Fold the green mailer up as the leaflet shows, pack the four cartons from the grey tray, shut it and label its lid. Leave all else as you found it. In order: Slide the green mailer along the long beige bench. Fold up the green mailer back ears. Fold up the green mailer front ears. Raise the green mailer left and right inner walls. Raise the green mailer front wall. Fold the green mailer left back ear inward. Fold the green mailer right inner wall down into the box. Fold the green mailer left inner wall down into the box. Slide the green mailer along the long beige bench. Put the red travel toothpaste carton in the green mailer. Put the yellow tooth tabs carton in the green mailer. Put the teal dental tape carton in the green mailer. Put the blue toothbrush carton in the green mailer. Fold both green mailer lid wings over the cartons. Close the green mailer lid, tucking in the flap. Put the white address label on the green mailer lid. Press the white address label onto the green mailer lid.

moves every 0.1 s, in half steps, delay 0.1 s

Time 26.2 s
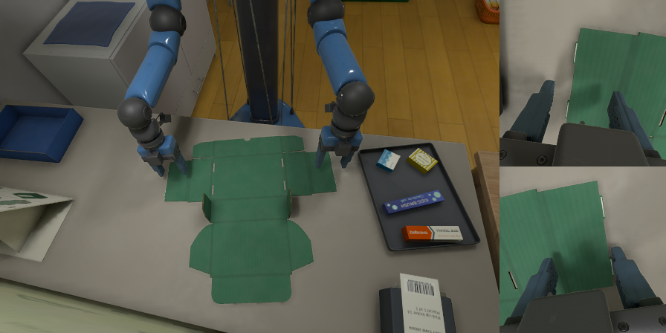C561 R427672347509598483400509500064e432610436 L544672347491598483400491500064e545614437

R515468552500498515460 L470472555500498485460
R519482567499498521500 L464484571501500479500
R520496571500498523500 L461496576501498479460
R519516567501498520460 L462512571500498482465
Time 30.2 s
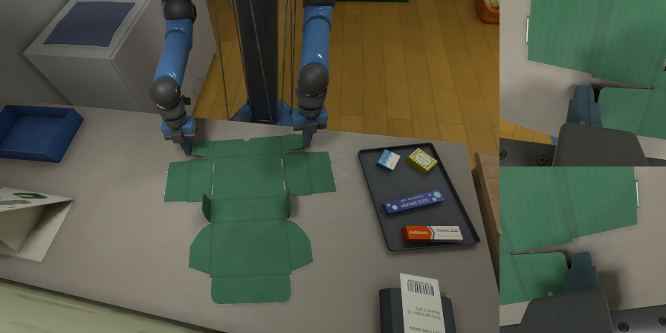C561 R434679368500599483400500498000e436616458 L530679370500598483400500498000e544617459

R521472501500500477500 L480470501499500521500
R527468500500500469500 L473468500499500529500
R535464500501500473500 L465466500501500529500
R541464500501500479500 L459466500499500521500
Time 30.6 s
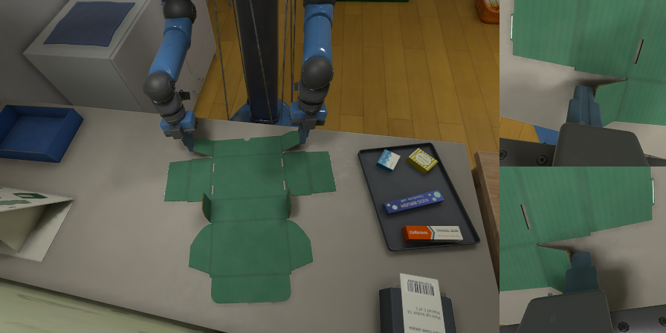C561 R440673368515597483401515498000e436616458 L525673370486597482401486498000e544617460

R554472501 L448472497499500511500
R563484503 L438482499
R565500502500500498500 L436498500
R560516501 L438516499
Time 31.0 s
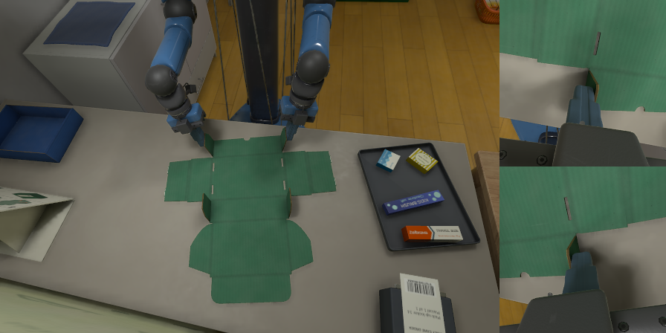C561 R451667369523596483403523498000e436616458 L513667370477596482403476498000e544617458

R552530501 L448530499
R541538500 L459538500
R527538500 L473540500
R515534500 L485534500
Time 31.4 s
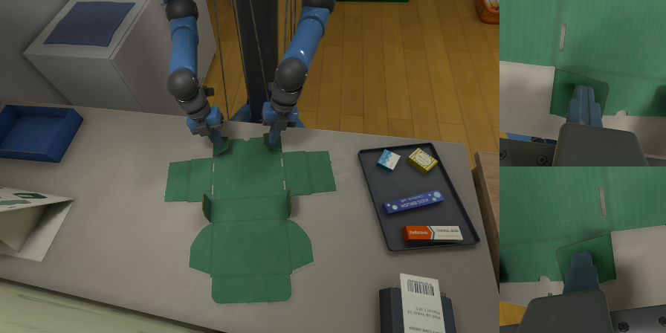C561 R462672369524596483403524498000e438616458 L503672369477596482403477498000e543617455

R506520500 L494518500
R500502502 L500502500
R492480502 L508480500
R480460501 L520458499
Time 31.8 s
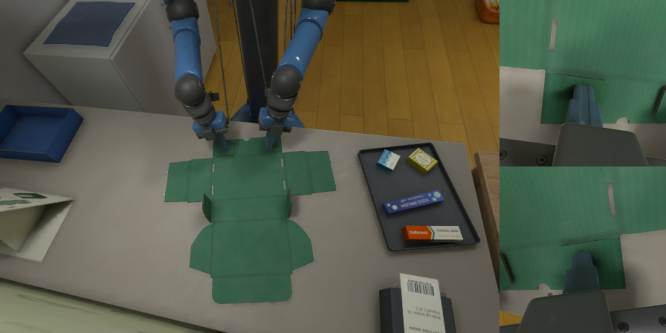C561 R465678369524596483403524498000e438616458 L500678369477596482403476498000e542617454

R467454498 L533454500
R458456498 L542458502
R465454499 L535454501
R474452496500500502540 L528450495500500500540
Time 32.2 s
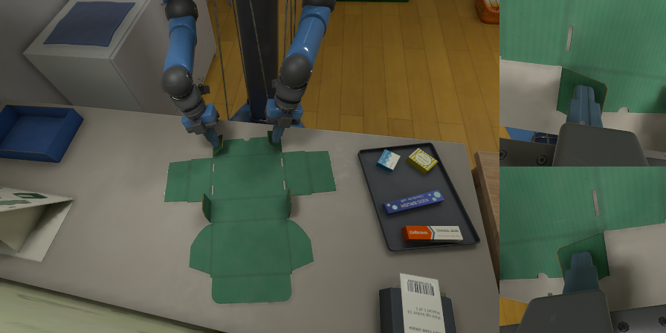C561 R458668369524595483403524498000e437616458 L506669369477596482403476498000e543617457

R465456474501500506540 L541456473501500496540
R447464452500500508540 L558466451502500491540
R439482437500500510540 L566482434501500487540
R437496429501500512540 L570498427501500487540
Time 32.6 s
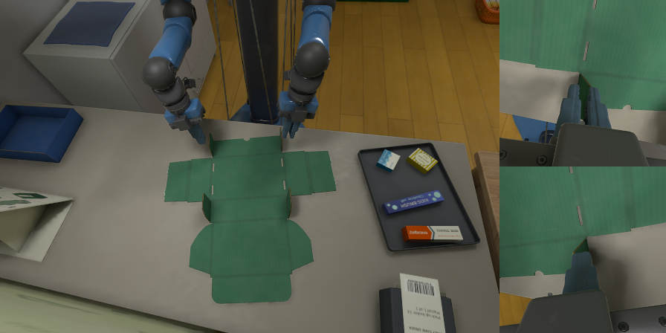C561 R449659363521596483402521498003e436615452 L516659364479596482402479498018e542617452

R436502427499500513540 L571506429501500487532
R438508433499500513532 L571512437499500488500
R444534456500502510500 L568536458498502490500
R452558481500504506500 L564558482499502494500
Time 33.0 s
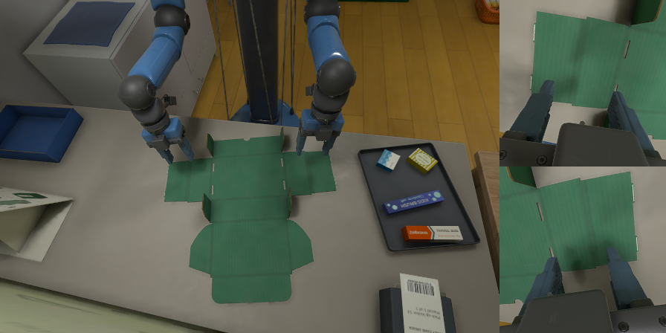C561 R435659348513598483401512498061e434611437 L532660348488598483401488498064e542615438

R466566502 L553564499500502498500
R478558512 L539556507
R490536509 L522532505
R497510503498502500500 L507510502500500498500
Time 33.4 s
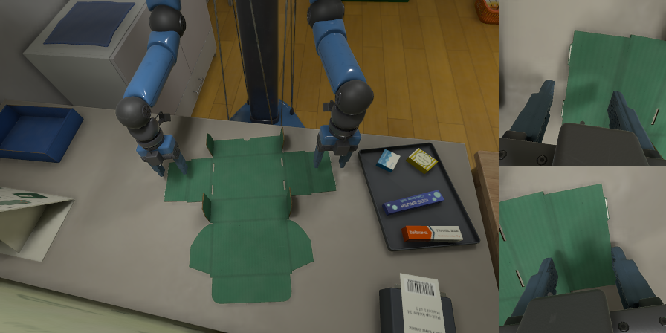C561 R427673346510598483400510499064e432610435 L544673346490598483401490500064e545614436

hold
R500500502
R498500499 L498498499
R490500486500496500500 L487498497500498500500
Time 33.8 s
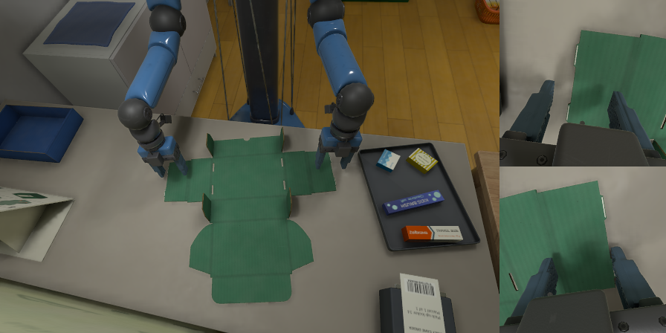C561 R427674347510598483400510500064e432610436 L544674347491598483400491500064e545614437

R481500474500494500500 L478502495500496500500
R485512481 L483514496500496500500
R497524495 L493524498
R504524499 L496524501
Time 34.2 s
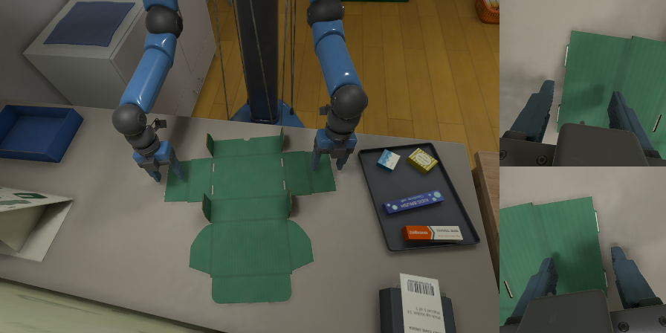C561 R424675343510598483401510497064e430608431 L541675346491598483400491498064e544614436

R509518502 L494518501
R511510501 L492510502
R511504501 L490504500
R515504500 L485504500
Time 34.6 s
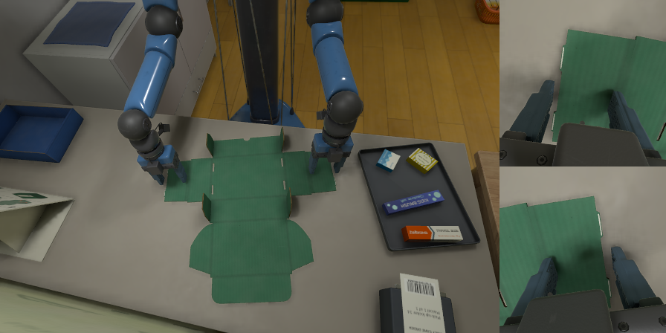C561 R425679343510598483400509497064e431608431 L540679346491598482400491497064e544614436

R515504500 L483504498
R511496501 L485496500
R508486500 L487486499
R514474499 L485474500
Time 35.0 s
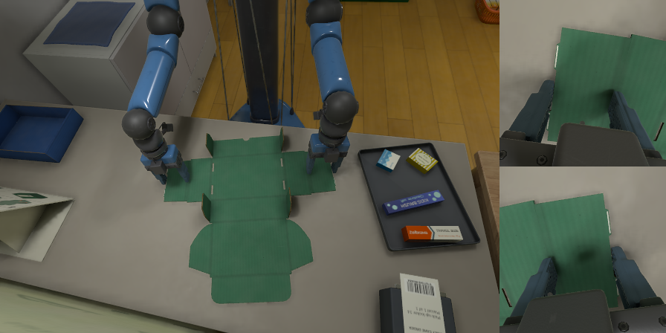C561 R427679343509598483400508498065e431608431 L538679346493598483400492497065e543614436

R519464501 L482464500
R528460503 L475460500
R532464502 L469462500
R535472501 L465468500
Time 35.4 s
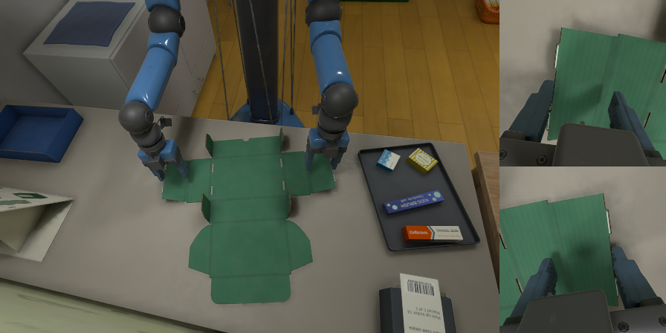C561 R428671343508598482400507497066e432609432 L536672346493598482400493497065e543614436

R535478501 L465476499
R532486502501500496500 L471486499501500504500
R521494501501500498500 L481492499
R492496500 L508494500
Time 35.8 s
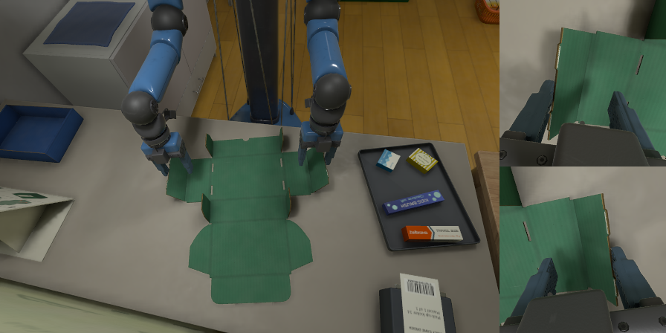C561 R434665343508598482400507497065e434609433 L531665346493598482400493497065e541614435

R461502500500500494500 L539500500
R440522499 L558522500499500504500
R438544499 L560544501
R463560501 L536560503
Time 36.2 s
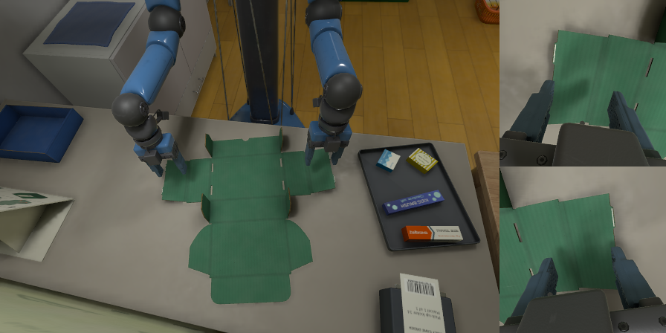C561 R427667343510598483400510497064e431609432 L538667345491598483400491498064e543614436

R496562501 L505564503
R521540501 L480540501
R533512500 L467512498
R529488501 L473488499
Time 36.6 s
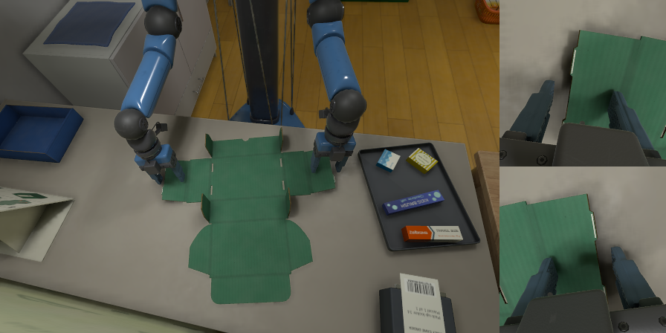C561 R424678343510598483401510497064e430608431 L540679346491598483401490498064e544614436

R517474502500500500492 L484474500500500500492
R513466503 L488466501
R513462501500500500478 L486462501500500500478
R518462500500500502500 L482462500
